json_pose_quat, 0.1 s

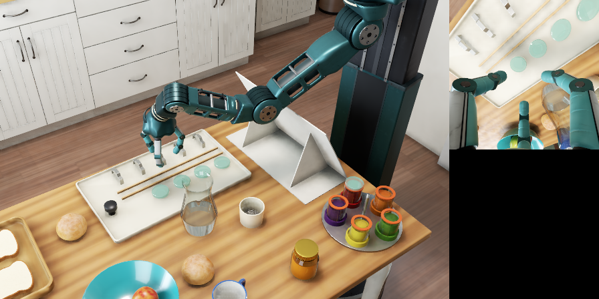R 576 -285 169, -1 0 -100, -22 98 0, 65, tips 0 -41 152, 35 20 152, -36 21 152. Base. Camera 1231 662 1155, -53 -55 -65, -72 69 0
{"arm": {"position": [0.576, -0.285, 0.169], "rotation": [0.005, 0.109, -0.994, -0.001], "gripper": 0.065, "thumb": [0.000, -0.041, 0.152], "index": [0.035, 0.020, 0.152], "middle": [-0.036, 0.021, 0.152]}, "base": [0.000, 0.000, 0.000]}

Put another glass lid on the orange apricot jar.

{"arm": {"position": [0.581, -0.287, 0.139], "rotation": [0.001, 0.185, -0.983, -0.001], "index": [0.035, 0.021, 0.152]}}
